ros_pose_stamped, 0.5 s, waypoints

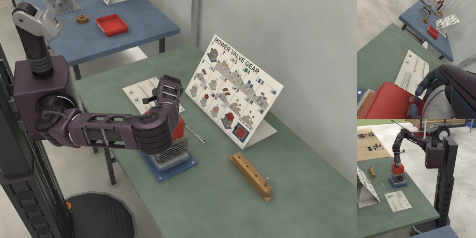R 397 -9 210, 0 0 -100, -5 100 0, 8, tips 14 24 90, 15 54 92, 5 36 62, -9 34 56, -18 33 50. Base. Camera 209 -927 1080, 20 68 -70, 96 -27 1
pose: {position: {x: 0.3969, y: -0.0088, z: 0.2100}, orientation: {x: -0.024, y: 1.000, z: -0.001, w: 0.001}}
gripper: {position: 0.0080}
thumb: {thumb_x: 0.0141, thumb_y: 0.0244, thumb_z: 0.0904}
index: {index_x: 0.0151, index_y: 0.0539, index_z: 0.0917}
middle: {middle_x: 0.0051, middle_y: 0.0363, middle_z: 0.0622}
ring: {ring_x: -0.0086, ring_y: 0.0337, ring_z: 0.0556}
little: {little_x: -0.0176, little_y: 0.0329, little_z: 0.0498}
base: {forward: 0.0000, left: 0.0000, turn_left: 0.000}

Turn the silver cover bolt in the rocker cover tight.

pose: {position: {x: 0.3966, y: -0.0086, z: 0.2098}, orientation: {x: -0.025, y: 1.000, z: -0.001, w: 0.001}}
gripper: {position: 0.0023}
thumb: {thumb_x: 0.0142, thumb_y: 0.0256, thumb_z: 0.0905}
index: {index_x: 0.0151, index_y: 0.0488, index_z: 0.0917}
middle: {middle_x: 0.0048, middle_y: 0.0362, middle_z: 0.0614}
ring: {ring_x: -0.0087, ring_y: 0.0336, ring_z: 0.0554}
little: {little_x: -0.0173, little_y: 0.0330, little_z: 0.0500}
